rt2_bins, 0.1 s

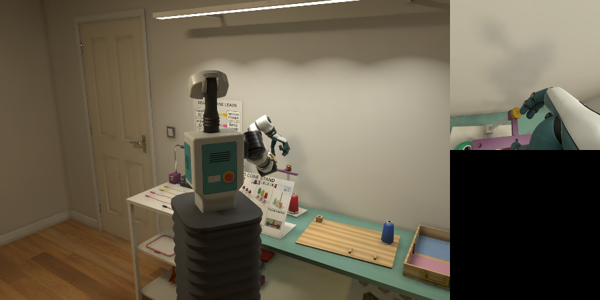R 470 -581 343, -1 0 -100, -8 -100 0, 46, tips 14 16 124, 24 77 125, 6 78 125, -10 40 66, -21 39 60. Base. Camera -1302 430 912, 90 -34 -26, -36 -93 -2

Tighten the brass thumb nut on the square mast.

1 128 128 128 128 128 128 132 128 128 128 128 128 128 128 128 128 128 128 128 128 128 128 128 128 128
